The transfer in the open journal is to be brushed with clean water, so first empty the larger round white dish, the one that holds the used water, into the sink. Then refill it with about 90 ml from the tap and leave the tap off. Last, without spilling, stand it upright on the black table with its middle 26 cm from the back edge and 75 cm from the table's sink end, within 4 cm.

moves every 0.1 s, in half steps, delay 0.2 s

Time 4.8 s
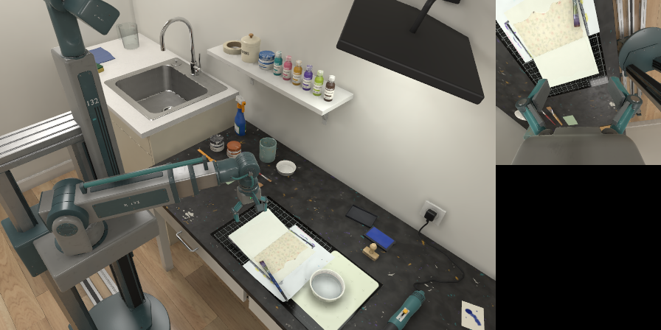C541 R507752475507600497409505459096e479698470

hold
R504502496
R511504491500500497460
R525508479498498493460
R541512467500498489460
R562518448499496483460
R578522431498496479469
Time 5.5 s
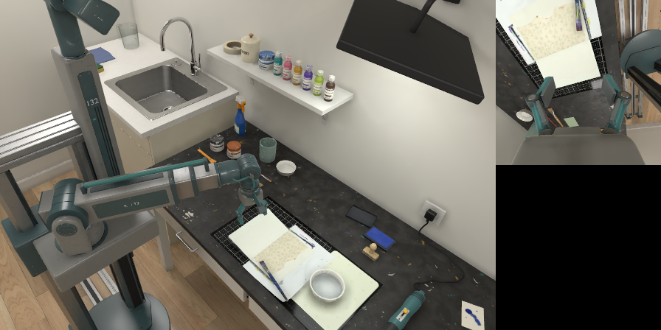C541 R511753472511599497410508458067e481699468

R589528413495496476500
R597530402493494472500
R599532390490494469500
R598532383489494468500
R593534382486492471500
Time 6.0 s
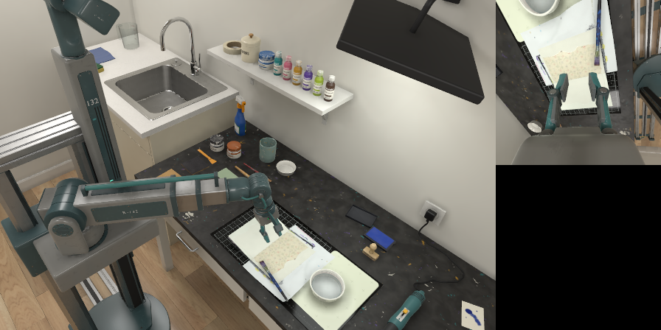C541 R531760452529596495414523454036e489706453

R588538385485492472500
R580544394485490475500
R570550407485490478500
R560550427485490481500
R548550446487490485500
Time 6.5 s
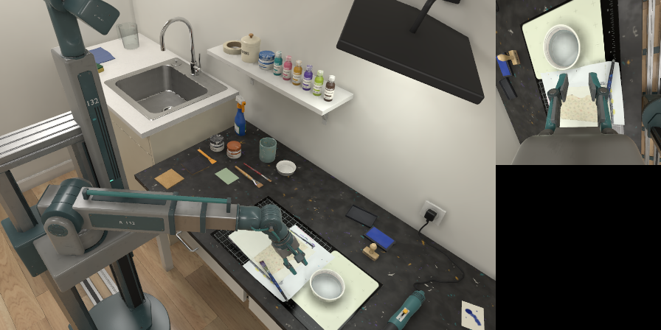C541 R551770426549586487425535444036e498718436

R536542468490492490500
R523532481494494495500
R512522492497496497500
hold
hold
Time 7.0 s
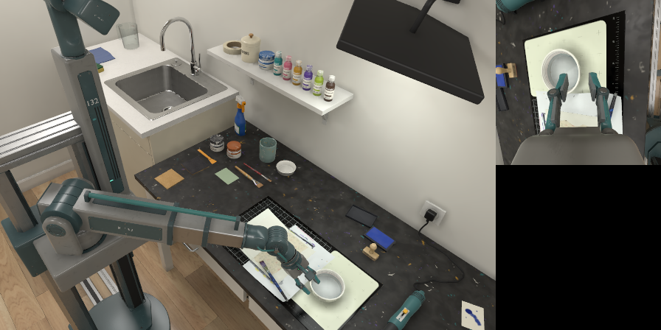C541 R558778420555582485430536438036e502727430

hold
R501500499
R500500497
R500500494 B500500501
R500500492 B499500503
R500500489500502500500 B499500504
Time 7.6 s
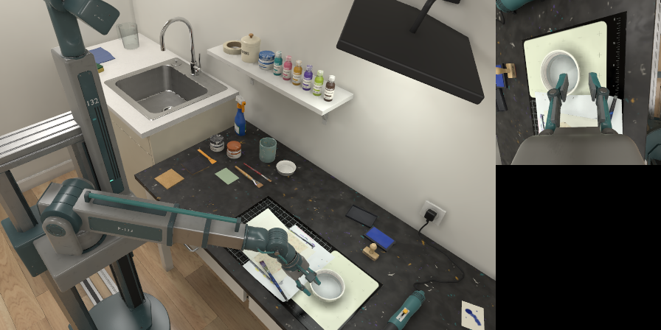C541 R558778420555582485430536438036e502728430

R501500487 B499500504
R501500482500504500500 B499500504
R501500479 B498500506
R498498476 B498500507
R499498472499504499500 B497500508
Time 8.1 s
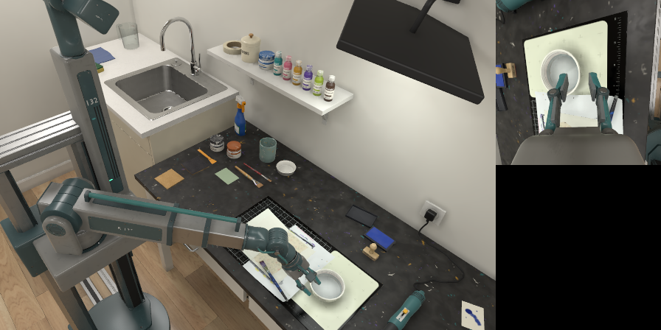C541 R558778420555582485430536438036e502728431

R501500467 B497500508
R500500466500504500500 B497500509
R499500462500504500500 B497500510
R499500459500506500500 B497500511
R499500456500506500500 B497500511
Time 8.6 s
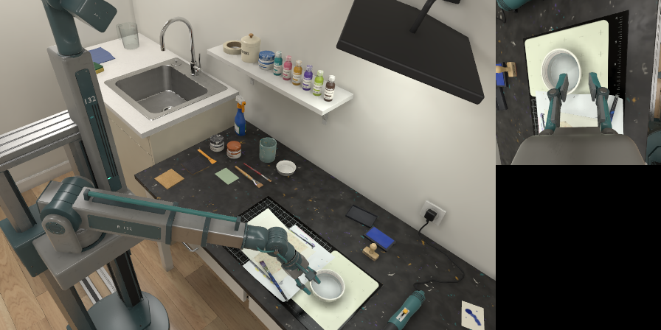C541 R558778421556582486431536438036e501728431

R500500453500506500500 B496501512
R499500449500506500500 B496501513
R498500448499508501500 B496500514
R497500443500508500500 B496500515
R498500440500508500500 B495500516
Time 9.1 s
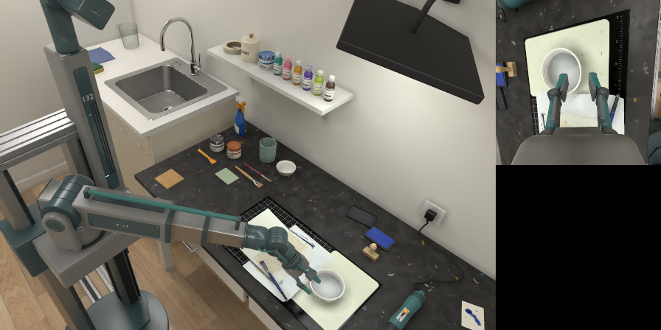C541 R558778421556582485431536438036e502728432

R499500440500508500500 B495501516
R497498434500508500500 B495501517
R500502433498508501500 B494500517
R497500428500508500500 B494501518
R498500428500508500500 B494501519
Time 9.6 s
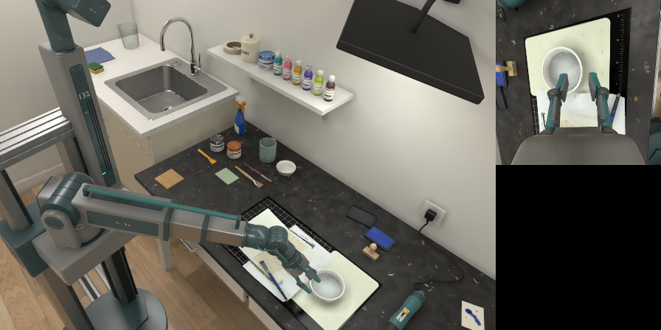C541 R558778422555582486431536438036e502728433

R499500426500510500500 B494501519
R497498421500510500500 B494502520
R498500421500510500500 B494501520
R498500419500510500500 B493501521
R496500414499510498500 B493502521
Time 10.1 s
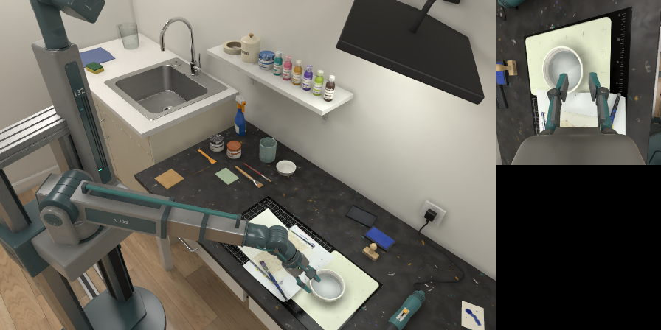C541 R558778423555582486431536437036e502728434

R497500414497510499500 B493502522
R498500412498510501500 B493502522
R496500407500512500500 B493502523
R496500408500512500500 B493502523
R495500407500512500500 B492503523
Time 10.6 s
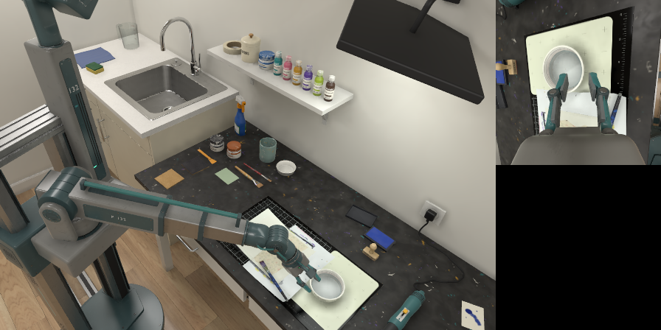C541 R558778423555582486431536437036e502728435

R496500405500512500500 B492503523
R495500404500512500500 B492502524
R493500401500512500500 B493503525
R494500400498512501500 B493504525
R497500401498512501500 B492503524
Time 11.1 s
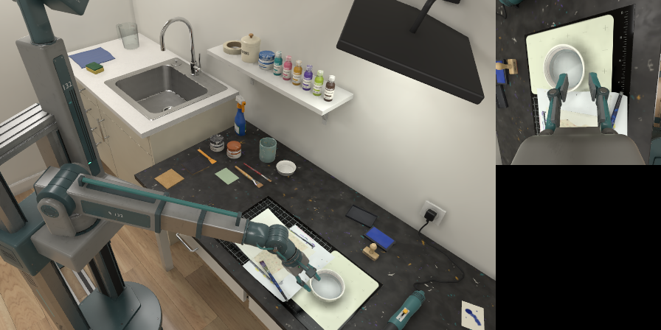C541 R558778424556582486431536437036e502728436

R493498399500512500500 B492503524
R493498398500512500500 B493504525
R495502398500512500500 B493504525
R494502396498512501500 B492504525
R492500396500512500500 B492504525
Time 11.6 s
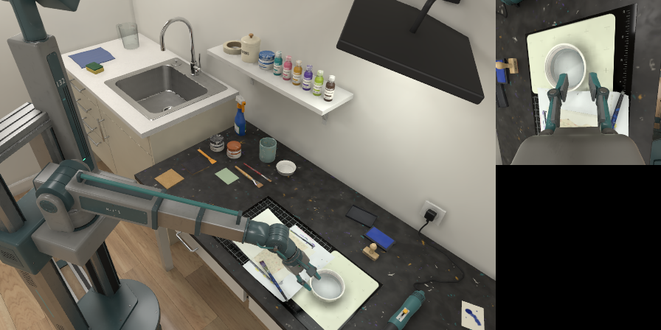C541 R559778424555582486431536437036e503728437

R492500398500512500500 B492504525
R494500396500512500500 B493505525
R491500395500512500500 B493505525
R492500397498512500500 B493504525
R492500395498512500500 B493505524
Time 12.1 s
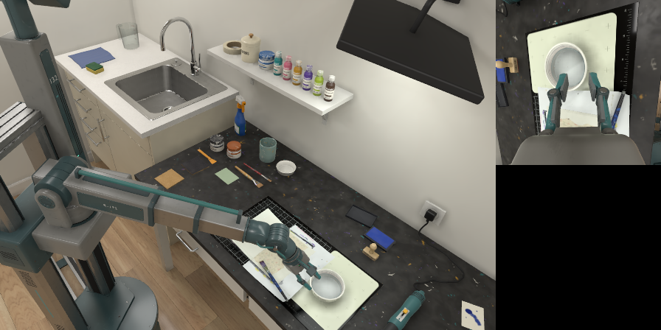C541 R559778425555582487432536436036e503728438

R492500398500512500500 B493505524
R492500398500512500500 B493505524
R490498396500512500500 B494505524
R492500398500512500500 B494505524
R492502400500512500500 B494505524
